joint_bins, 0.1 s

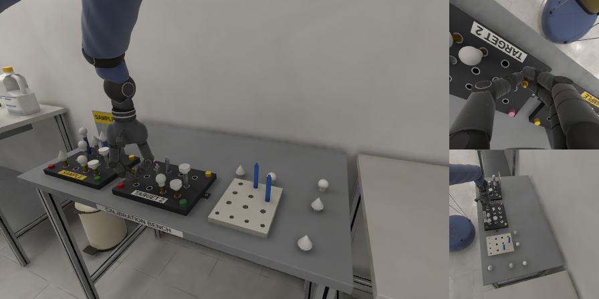R joints -39 137 34 134 -51 15 49, 552 -273 70, -2 7 -100, -50 87 6, 1, tips 0 -13 176, 15 5 175, -15 14 179. Torso joints 604. Base. Camera 101 -799 462, 81 38 -45, 42 -91 -2

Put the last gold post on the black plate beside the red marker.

125 129 131 129 125 125 130 0 128 128 128 128 128 128 128 128 128 128 128 128 128
